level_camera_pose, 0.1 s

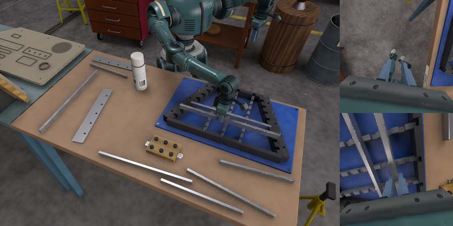R 235 847 705, 0 100 0, -40 0 -92, 12. L 472 727 1191, 0 100 0, -64 1 -77, 28. Base. Camera 936, 0 75 66, 100 0 0
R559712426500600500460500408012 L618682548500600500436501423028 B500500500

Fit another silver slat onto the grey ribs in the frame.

R559713426500600500460500408000
